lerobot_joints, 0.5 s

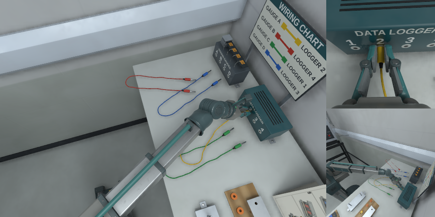R joints 61 90 155 160 144 44 45, 418 -866 54, -2 -82 -57, -100 2 0, 13. Torso joints 600. Base. Camera 159 -438 804, 45 -10 -89, -28 -96 -4
{"j1.pos": 61.3, "j2.pos": 89.5, "j3.pos": 155.1, "j4.pos": 160.5, "j5.pos": 144.3, "j6.pos": 44.2, "j7.pos": 45.1, "grip.pos": 13, "t1.pos": 600.0, "forward.pos": 0.0, "left.pos": 0.0, "turn_left.pos": 0.0}

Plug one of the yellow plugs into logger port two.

{"j1.pos": 61.3, "j2.pos": 89.3, "j3.pos": 154.5, "j4.pos": 159.9, "j5.pos": 143.2, "j6.pos": 43.4, "j7.pos": 45.9, "grip.pos": 0, "t1.pos": 600.0, "forward.pos": 0.0, "left.pos": 0.0, "turn_left.pos": 0.0}
